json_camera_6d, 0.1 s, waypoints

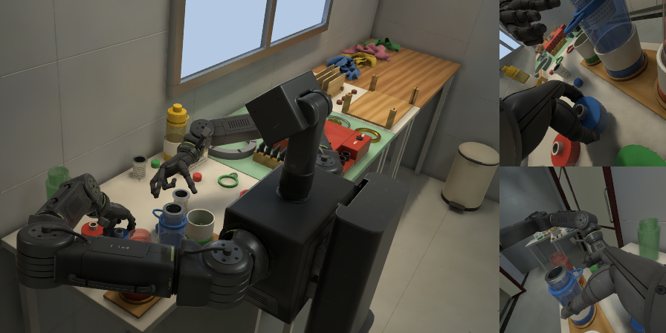R -187 62 1306, 20 86 -47, -95 5 -32, 81, tips 13 -8 104, 20 86 105, 5 87 105, -9 34 56, -18 33 50. L -335 179 1324, -13 85 52, -64 32 -69, 55, tips 13 -5 105, 20 -73 106, 5 -73 105, -8 -34 51, -17 -33 46. Base. Camera 1736, 13 -85 -51
{"right": {"position": [-0.187, 0.062, 1.306], "rotation": [0.253, -0.507, -0.824, -0.946, 0.049, -0.321], "gripper": 0.081, "thumb": [0.013, -0.008, 0.104], "index": [0.020, 0.086, 0.105], "middle": [0.005, 0.087, 0.105], "ring": [-0.009, 0.034, 0.056], "little": [-0.018, 0.033, 0.050]}, "left": {"position": [-0.335, 0.179, 1.324], "rotation": [0.753, 0.424, -0.504, -0.645, 0.322, -0.693], "gripper": 0.055, "thumb": [0.013, -0.005, 0.105], "index": [0.020, -0.073, 0.106], "middle": [0.005, -0.073, 0.105], "ring": [-0.008, -0.034, 0.051], "little": [-0.017, -0.033, 0.046]}, "base": [0.000, 0.000, 0.000]}

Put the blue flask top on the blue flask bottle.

{"right": {"position": [-0.201, 0.105, 1.327], "rotation": [0.183, -0.632, -0.753, -0.974, -0.015, -0.224], "gripper": 0.080, "thumb": [0.013, -0.008, 0.104], "index": [0.020, 0.087, 0.105], "middle": [0.005, 0.087, 0.105], "ring": [-0.009, 0.034, 0.055], "little": [-0.018, 0.033, 0.050]}, "left": {"position": [-0.309, 0.109, 1.278], "rotation": [0.845, 0.367, -0.390, -0.519, 0.383, -0.764], "gripper": 0.041, "thumb": [0.013, -0.023, 0.104], "index": [0.019, -0.063, 0.105], "middle": [0.005, -0.063, 0.104], "ring": [-0.008, -0.034, 0.049], "little": [-0.017, -0.033, 0.046]}, "base": [0.000, 0.000, 0.000]}
